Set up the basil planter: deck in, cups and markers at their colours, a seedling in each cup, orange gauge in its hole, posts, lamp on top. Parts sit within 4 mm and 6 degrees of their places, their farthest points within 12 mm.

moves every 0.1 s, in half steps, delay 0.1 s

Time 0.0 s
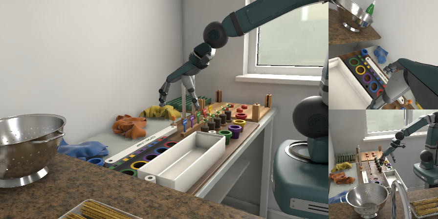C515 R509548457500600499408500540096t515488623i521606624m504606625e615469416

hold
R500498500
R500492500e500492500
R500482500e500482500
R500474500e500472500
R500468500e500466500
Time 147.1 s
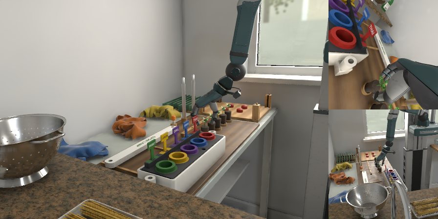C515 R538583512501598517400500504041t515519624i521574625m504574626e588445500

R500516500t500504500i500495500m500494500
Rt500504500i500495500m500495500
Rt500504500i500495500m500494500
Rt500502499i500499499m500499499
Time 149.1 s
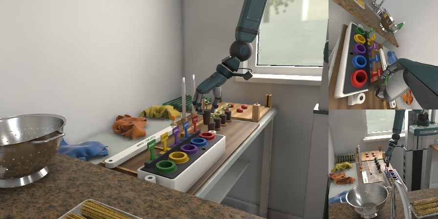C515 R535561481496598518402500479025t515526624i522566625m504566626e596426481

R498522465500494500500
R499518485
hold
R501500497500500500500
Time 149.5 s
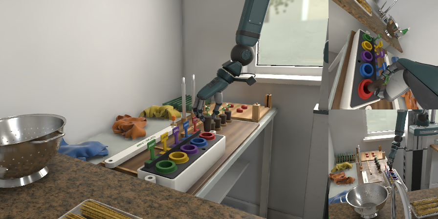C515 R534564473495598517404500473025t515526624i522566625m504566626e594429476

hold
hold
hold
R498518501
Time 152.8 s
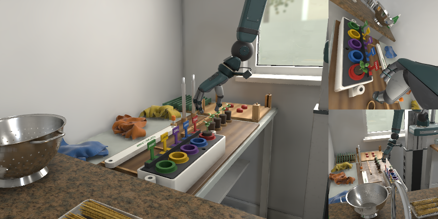C515 R539562492499599514400500493042t515518624i522575626m504575626e597426486

R524530602496530500500
R523530600496528500500
R526528597496528502500
R522524590498526501500
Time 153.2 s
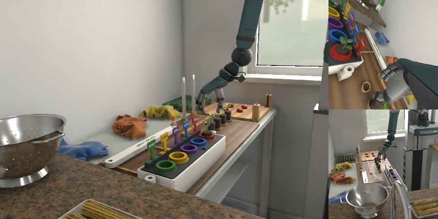C515 R544569512502599510401500515042t515518624i522575626m504575626e596431498

R517520570498520501500
R512514547500512500500
R508506525500506500500
R503500510
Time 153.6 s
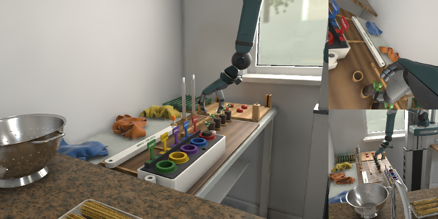C515 R547573525502600508404500527042t515518624i522575626m504575626e596435507

hold
R501500502
R501504502
R499520503
R497540504
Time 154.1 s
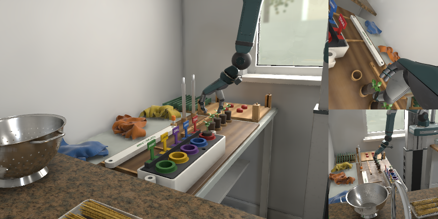C515 R548573525502600508404500527042t515518624i522575626m504575626e596435508

R496552502
R498552501t500505500i500494500m500494500
R500542500
R502530499t500505500i500494500m500494500
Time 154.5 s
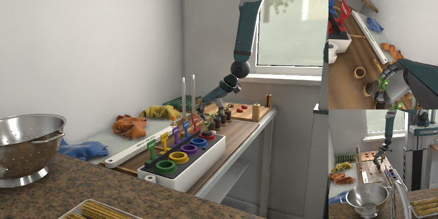C515 R547582526503600508404500528041t515519624i522574626m504574626e592444510

R502518499t500504500i500494500m500494500
Rt500504500i500494500m500494500
Rt500499500i500496500m500494500
Rt500503499i499498499m501499499
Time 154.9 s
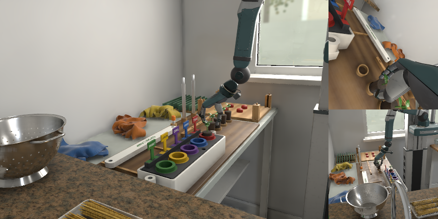C515 R547587526502600509404500527029t515523624i522567626m504567626e591448510

Rt501506499i499497499
hold
R500496500t500507499i500496499m500498499
R500476500
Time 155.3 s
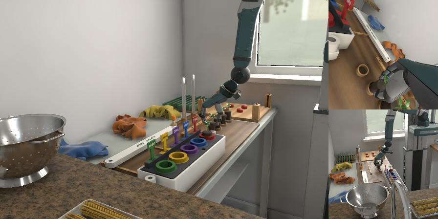C515 R547587526502600509404500527028t515524624i521566626m504567625e591448510

R500452500
R496426493
R496410482500496500500
R488410459500490500500
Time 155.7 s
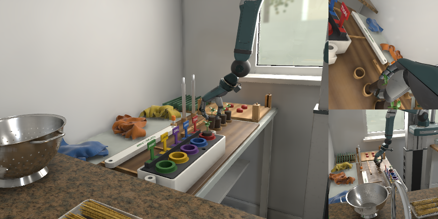C515 R547578525502600508404500527026t515525624i521565625m504566625e594439509

R480422436500484500500
R472442418499480498500
R469460406499478498500
R468470400500478500500
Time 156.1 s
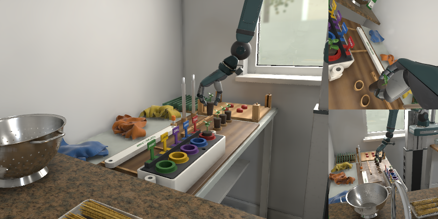C515 R543561514501600509402500517026t515525624i521565625m504566625e600425499

R466472396500476500500
R466472396500476500500
R466472396500478500500
R468472395498478501500
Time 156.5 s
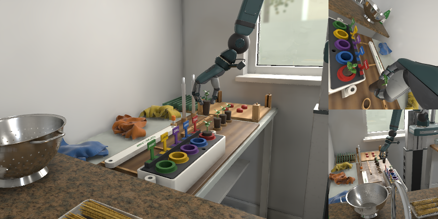C515 R536555493500600509400500500025t515525624i521565625m504566625e600421487

R468476395498478501500
R468490395500478500500
R468508400500480500500
R475538419498486501500
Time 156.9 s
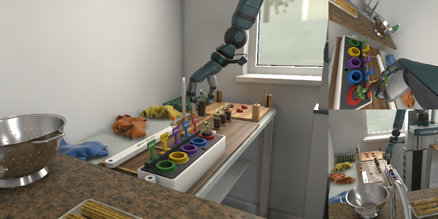C515 R530550474498600509401500486025t515525624i521565625m504566625e601421477

R482562442498490501500
R490564467
R497548486
R503524496
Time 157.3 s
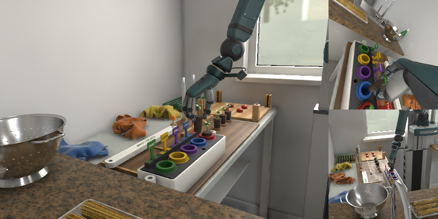C515 R525561459498600509403500476025t515525624i521565625m504566625e594430470

R502508499
hold
hold
R499516498500500496500
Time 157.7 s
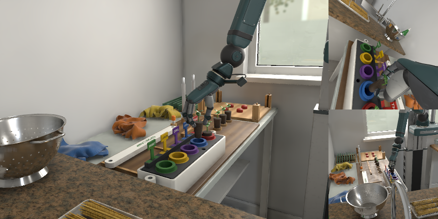C515 R525564459498600508403500476025t515525624i521565625m504566625e592433470

R499532498500500491500t502505499
R499546498501500493500
R497548499
R500540500
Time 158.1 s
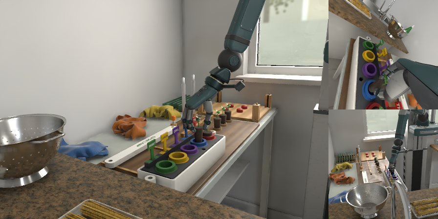C515 R525570458502600509403504476025t516526624i521565625m504566625e590437469

R501528502
R500514500
hold
hold
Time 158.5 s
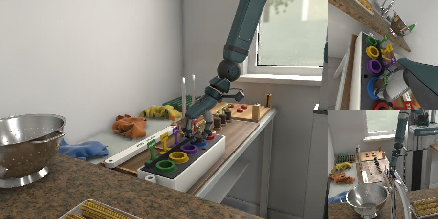C515 R525576458502600509403504476025t516526624i521565625m504566625e587443469

Rt499504499m500499500
Rt499503499i500498499
Rt500501500i500499500
Rt501499500i500501500m500501500
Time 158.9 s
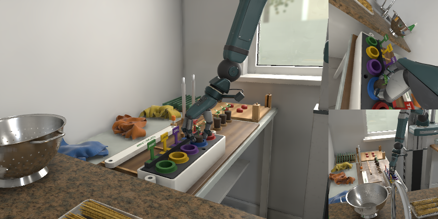C515 R525576458502600509403504476025t515526624i521565625m504566625e587443469

Rt501497500i500503500m500503500
Rt501495500i500505500m500506500
Rt500494500i500508500m500507500
Rt499497500
